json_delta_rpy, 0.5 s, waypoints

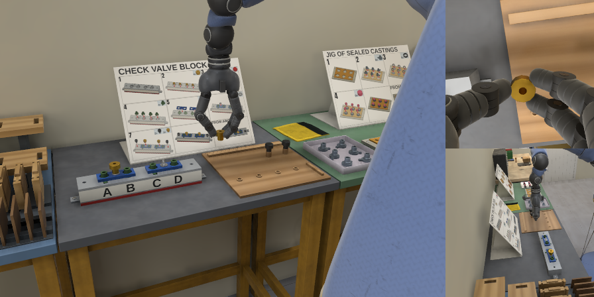R 701 -171 123, 0 -1 -100, -55 -83 1, 16, tips 0 -20 176, 15 20 178, -15 18 178. Camera -52 579 520, 65 -65 -39, -71 -70 0

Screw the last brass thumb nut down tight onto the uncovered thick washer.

{"arm": {"position": {"x": 15.7, "y": 80.9, "z": 1.7}, "rotation": {"roll": -0.1, "pitch": 0.3, "yaw": 36.0}, "grip": 0.01, "thumb": {"thumb_x": 0.0, "thumb_y": 4.6, "thumb_z": -1.6}, "index": {"index_x": 0.0, "index_y": -4.8, "index_z": -1.7}, "middle": {"middle_x": 0.0, "middle_y": -4.9, "middle_z": -1.8}}}
